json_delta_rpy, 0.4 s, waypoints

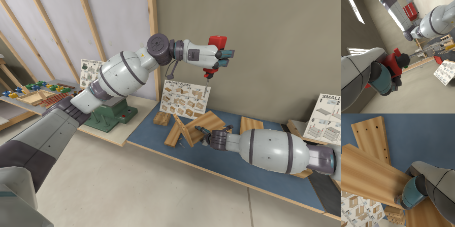R 764 59 890, 70 70 -15, 2 -23 -97, 12, tips 17 40 152, 27 70 154, 5 74 155. L 699 1 1351, 70 -71 -4, 70 70 -11, 0, tips 13 -55 141, 27 -38 131, 8 -43 97. Base. Head 22 38. Camera 201 32 1447, 73 29 -62, 37 -93 0

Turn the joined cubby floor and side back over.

{"right": {"position": {"x": 22.7, "y": -18.8, "z": -8.7}, "rotation": {"roll": -7.2, "pitch": -10.5, "yaw": 12.2}, "grip": 0.00, "thumb": {"thumb_x": 6.7, "thumb_y": 36.1, "thumb_z": -14.8}, "index": {"index_x": 1.7, "index_y": -22.2, "index_z": -9.6}, "middle": {"middle_x": 1.0, "middle_y": -16.6, "middle_z": -7.7}}, "left": {"position": {"x": -0.9, "y": -0.4, "z": 0.3}, "rotation": {"roll": 0.3, "pitch": 0.3, "yaw": 0.0}, "thumb": {"thumb_x": 4.5, "thumb_y": -20.6, "thumb_z": -8.9}, "index": {"index_x": -0.7, "index_y": 3.8, "index_z": -3.3}, "middle": {"middle_x": 0.9, "middle_y": 4.4, "middle_z": -4.1}}, "base": {"forward": -0.1, "left": 0.0, "turn_left": 0.0}}
